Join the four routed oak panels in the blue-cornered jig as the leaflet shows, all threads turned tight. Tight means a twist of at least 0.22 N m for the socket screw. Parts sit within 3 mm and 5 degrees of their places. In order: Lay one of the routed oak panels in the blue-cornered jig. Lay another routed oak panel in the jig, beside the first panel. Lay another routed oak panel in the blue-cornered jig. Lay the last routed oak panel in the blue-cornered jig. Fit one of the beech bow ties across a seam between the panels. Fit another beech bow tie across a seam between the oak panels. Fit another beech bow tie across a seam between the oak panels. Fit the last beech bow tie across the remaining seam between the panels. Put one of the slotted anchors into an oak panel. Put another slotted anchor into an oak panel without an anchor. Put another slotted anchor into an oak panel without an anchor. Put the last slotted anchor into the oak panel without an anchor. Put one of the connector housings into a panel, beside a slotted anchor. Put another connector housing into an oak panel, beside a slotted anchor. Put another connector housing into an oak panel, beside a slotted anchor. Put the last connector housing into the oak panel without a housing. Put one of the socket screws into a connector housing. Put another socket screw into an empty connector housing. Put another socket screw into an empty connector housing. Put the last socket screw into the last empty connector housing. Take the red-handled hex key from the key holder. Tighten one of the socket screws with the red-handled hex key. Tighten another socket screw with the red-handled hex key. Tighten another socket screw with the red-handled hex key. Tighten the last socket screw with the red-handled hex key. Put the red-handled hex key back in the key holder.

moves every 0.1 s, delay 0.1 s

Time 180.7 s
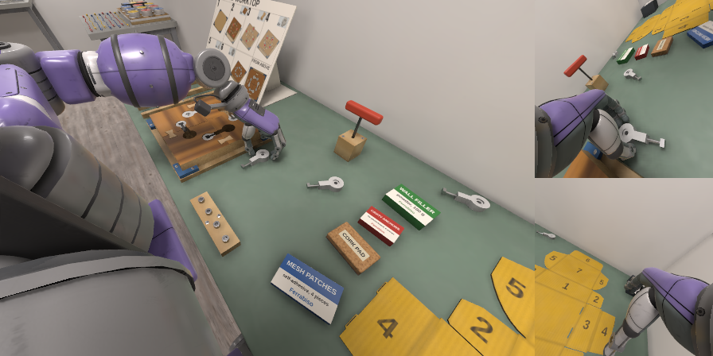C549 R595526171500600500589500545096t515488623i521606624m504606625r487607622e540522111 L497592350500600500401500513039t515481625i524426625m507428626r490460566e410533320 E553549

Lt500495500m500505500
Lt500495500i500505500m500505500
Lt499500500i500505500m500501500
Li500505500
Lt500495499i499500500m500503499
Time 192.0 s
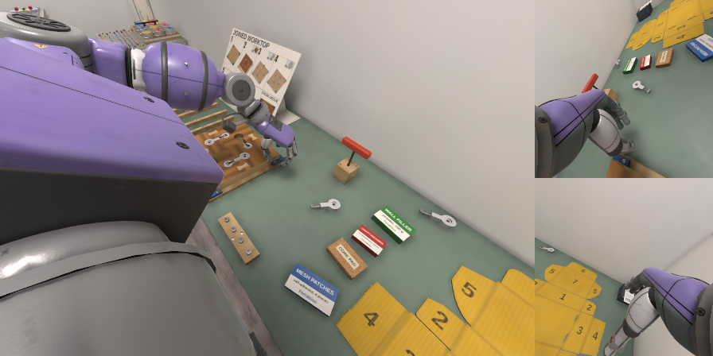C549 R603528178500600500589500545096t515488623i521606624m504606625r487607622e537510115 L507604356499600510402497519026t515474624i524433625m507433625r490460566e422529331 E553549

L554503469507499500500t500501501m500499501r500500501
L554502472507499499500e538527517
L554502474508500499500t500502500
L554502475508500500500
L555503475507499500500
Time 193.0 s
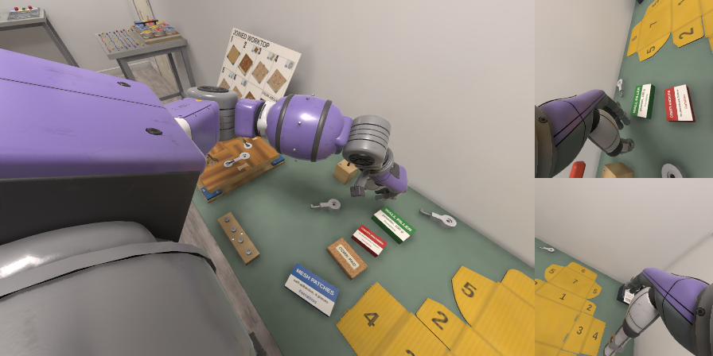C549 R603528178500600500589500545096t515488623i521606624m504606625r487607622e537510115 L570607327499593536402492516025t515473624i524434625m506433626r490460566e473557340 E553549

L559503485507500499500
L559503488507501500500
L559502490507501500500
L558504490507501500500
L551506492506501499500
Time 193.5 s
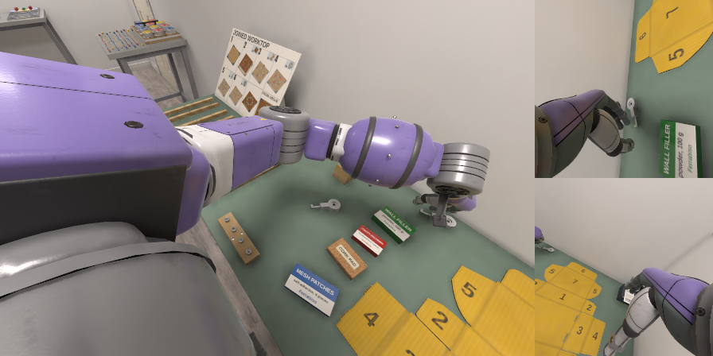C549 R603528178500600500589500545096t515488623i521606624m504606625r487607622e537510115 L603608320498588548402490515025t515473624i524434625m506433626r490460566e506560328 E553549

L541509494505501499500
L526512498
L510514500501500500500
L502511501
L500505501
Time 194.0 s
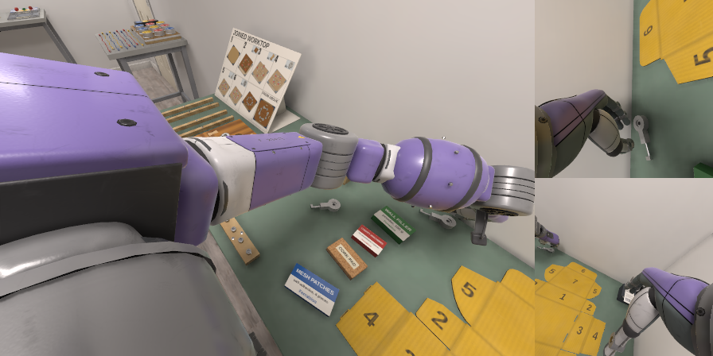C549 R603528178500600500589500545096t515488623i521606624m504606625r487607622e537510115 L618613317498585553402489515025t515473624i524434625m506433626r490460566e523560313 E553549

hold
hold
hold
L499506502
L499513503
L499516503
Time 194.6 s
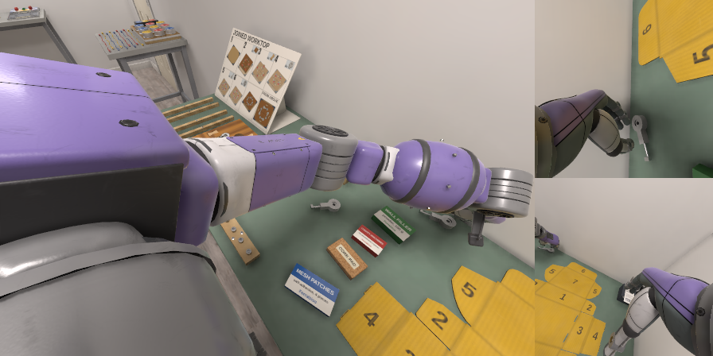C549 R603528178500600500589500545096t515488623i521606624m504606625r487607622e537510115 L618615318499585553402489515025t515473624i524434625m506433626r490460566e523561313 E553549

L499513501
L496508499
L492504497e494501507
L486502496
L483501495500500500500
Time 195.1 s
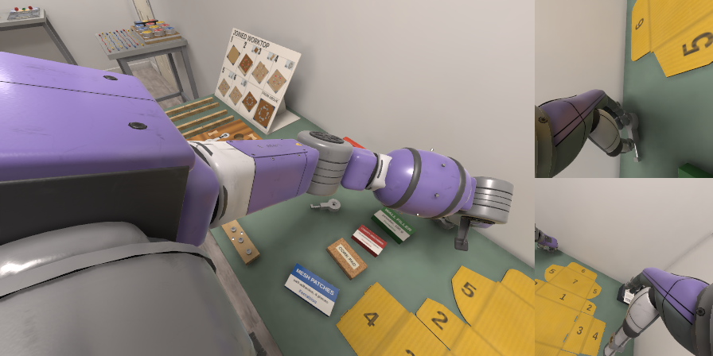C549 R603528178500600500589500545096t515488623i521606624m504606625r487607622e537510115 L616620318499585553402489515025t515473624i524434625m506433626r490460566e521564313 E553549

L483501496i500499500
L485500496
L491494497
L497487499
L500483500
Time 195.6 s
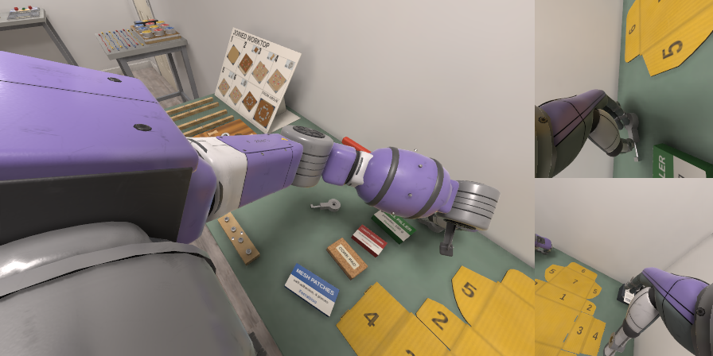C549 R603528177500600500589500545096t515488623i521606624m504606625r487607622e537510115 L608619316499585553402490515025t515473624i524433625m506433626r490460566e515565318 E553549

L500484500
L500490501
hold
hold
hold
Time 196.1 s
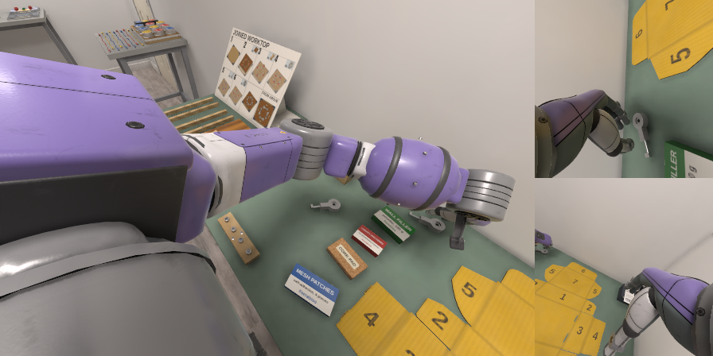C549 R603528177500600500589500545096t515488623i521606624m504606625r487607622e537510115 L608613316499585553402489515025t515473624i524433625m506433626r490460566e515562320 E553549

hold
L501499500498498500500t500506500i500494500m500494500
L502499500494495499500t500512500i500489500m500488500
L504499500491492499500t500515500i500485500m500485500
L504500500488490499500t500511500
L504499500487489498500
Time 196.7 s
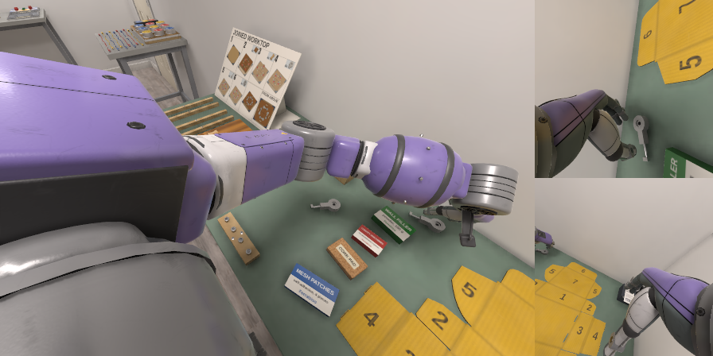C549 R603528177500600500589500545096t515488623i521606624m504606625r487607622e537510115 L609613316496590544401491507051t515486624i524420625m506420626r490460566e516563319 E553549

L504499501487489497500
L504500501487489497500
L504500501486489496500
L504500501487489496500
L503500501487489495500e497501501
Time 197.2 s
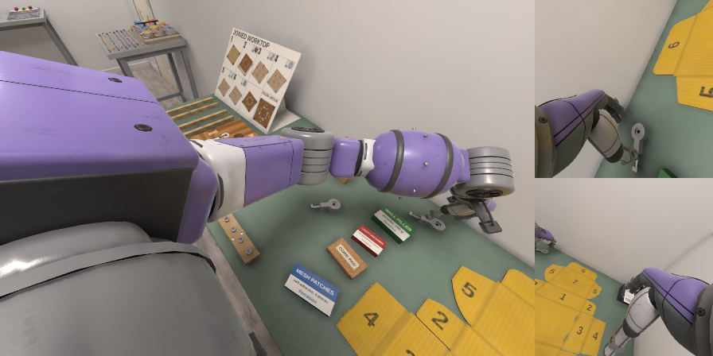C549 R603528177500600500589500545096t515488623i521606624m504606625r487607622e537510115 L611613315494598519401496488057t515489624i524417625m506417626r490460566e516564318 E553549

L503501501488490495500
L502503501489491495500
L501509500493494497500
L501512500
L501509499
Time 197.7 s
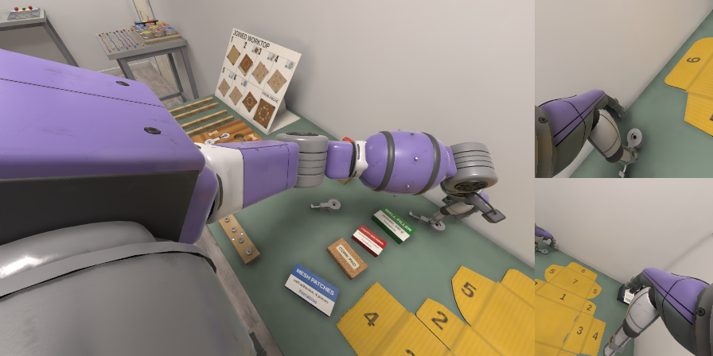C549 R603528178500600500589500545096t515488623i521606624m504606625r487607622e537511115 L613616315500600500404500473057t515489624i524417625m506417626r490460566e515567318 E553549

hold
L500500501500500499500
hold
L500500500
hold
